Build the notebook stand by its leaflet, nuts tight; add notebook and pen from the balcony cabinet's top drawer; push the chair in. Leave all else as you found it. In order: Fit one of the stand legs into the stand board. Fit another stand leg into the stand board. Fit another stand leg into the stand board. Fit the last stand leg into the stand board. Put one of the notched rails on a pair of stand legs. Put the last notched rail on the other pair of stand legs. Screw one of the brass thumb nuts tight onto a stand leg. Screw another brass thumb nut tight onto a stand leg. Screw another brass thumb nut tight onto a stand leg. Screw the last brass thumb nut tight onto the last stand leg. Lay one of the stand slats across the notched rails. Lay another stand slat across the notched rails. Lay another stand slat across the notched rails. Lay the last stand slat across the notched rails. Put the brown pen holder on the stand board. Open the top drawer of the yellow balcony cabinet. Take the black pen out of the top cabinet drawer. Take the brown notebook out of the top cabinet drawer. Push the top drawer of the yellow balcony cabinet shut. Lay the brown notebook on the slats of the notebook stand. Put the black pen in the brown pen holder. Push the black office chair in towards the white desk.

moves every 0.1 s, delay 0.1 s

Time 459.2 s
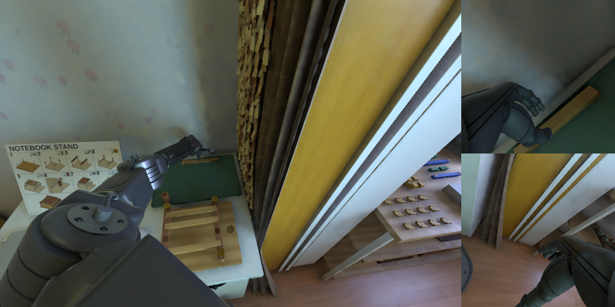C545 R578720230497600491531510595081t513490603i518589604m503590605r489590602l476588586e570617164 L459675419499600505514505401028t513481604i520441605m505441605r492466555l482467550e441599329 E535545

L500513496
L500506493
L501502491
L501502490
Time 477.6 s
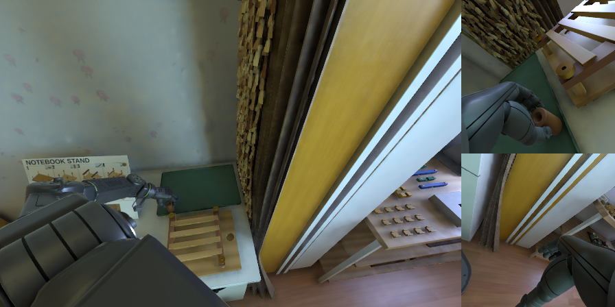C545 R578720230497600491531510595081t513490603i518589604m503590605r489590602l476588586e571617164 L429691360500600500406500466024t513479604i520442605m505442605r492466549l482467544e404594305 E535545

L500455499e479464495
L501452499e480460496
L504453498500499500500e482461495
L512462495500497500500e486467495
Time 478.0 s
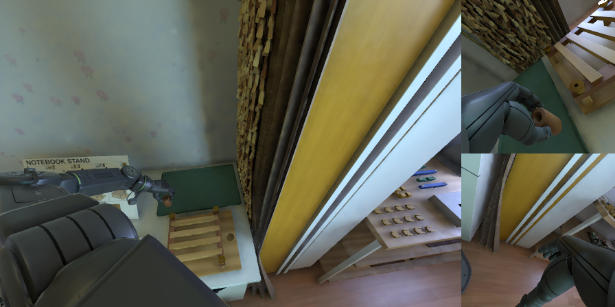C545 R578720231497600491531510595081t513490603i518589604m503590605r489590602l476588586e571617164 L429678360500600500406500466024t513479604i520442605m505442605r492465548l482466544e398584303 E535545

L520472491500494500500e489475494
L526481488500491499500e492480495
L530486486500490499500e494484496
L533490484500488499500e497484501
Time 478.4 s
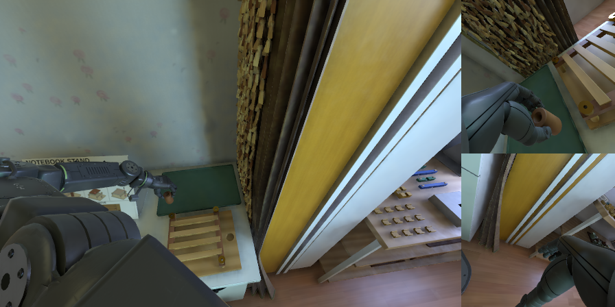C545 R578720231497600491531510595081t513490603i518589604m503590605r489590602l476588586e571617164 L435669358499600500408500460024t513479604i520442605m505442605r492465548l482466544e394575302 E535545

L535494483500488500500e501486507
L532497484500489500500e502488508
L528498487500491499500e503493508
L523499488500492499500e502497505
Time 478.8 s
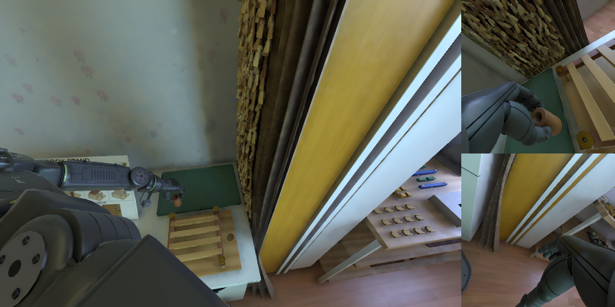C545 R578720231497600491531510595081t513490603i518589604m503590605r489590602l476588586e571617164 L445668353499600500414499449024t513479604i520442605m505442605r492465548l482466544e393570303 E535545

L522498488499492498500e498507494
L525498486499491499500e493532472
L531498485500489499500e492554453
L536499484501487500500e499568446
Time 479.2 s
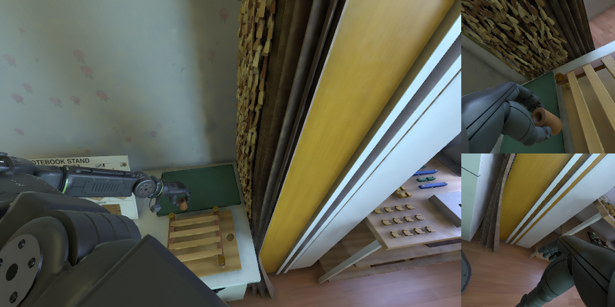C545 R578720230497600491531510595081t513490603i518589604m503590605r489590602l476588586e571617164 L452667349500600499419499442024t513479604i520442605m505442605r492465548l482466544e393571302 E535545

L541499482501485500500e509571447
L551500477501481500500e524580445
L563500472501477500500
L572499468501474500500
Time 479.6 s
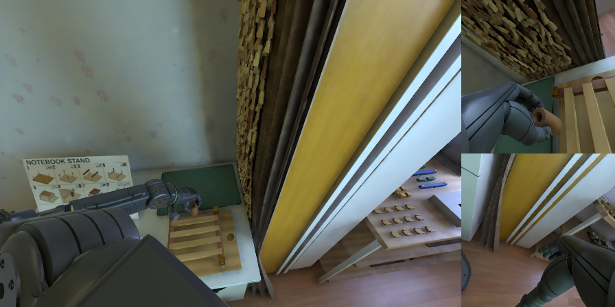C545 R578720231497600491531510595081t513490603i518589604m503590605r489590602l476588586e571617164 L465668343500600499430499429024t513479604i520442605m505442605r492465548l482466544e394593285 E535545

L577498467501473500500t503483495r500499499l500499499
L575503467501473500500
L569512469501475500500
L552530477500481500500
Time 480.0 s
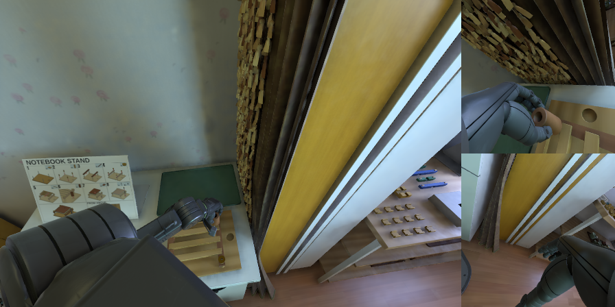C545 R578720231497600491531510595081t513490603i518589604m503590605r489590602l476588586e571617164 L488669333500600499453499412024t514479604i521442605m505442605r492465547l482465543e414619269 E535545

L533545485
L515551493500495500500
L504546497
L499531499
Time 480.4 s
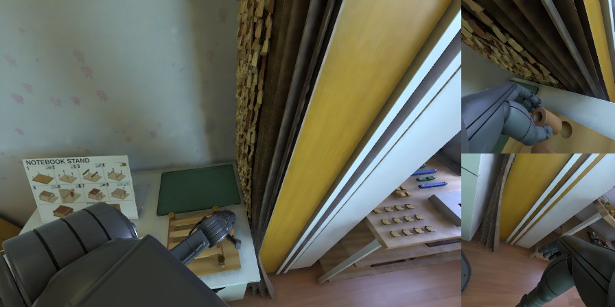C545 R578720231497600491531510595081t513490603i518589604m503590605r489590602l476588586e570617164 L499681329500600499465499406024t514479604i521442605m505442605r492465547l482465543e431629260 E535545

L498517499t500483495i498510497r499499500
hold
hold
hold
